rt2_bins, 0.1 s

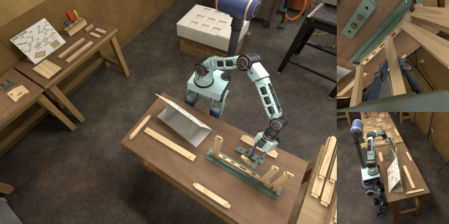R 439 511 212, 50 -9 -86, 46 87 18, 33. Base. Camera 956 412 1353, -42 -37 -83, -53 84 -11

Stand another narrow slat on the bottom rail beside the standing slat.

0 122 134 128 120 116 141 212 128 128 128
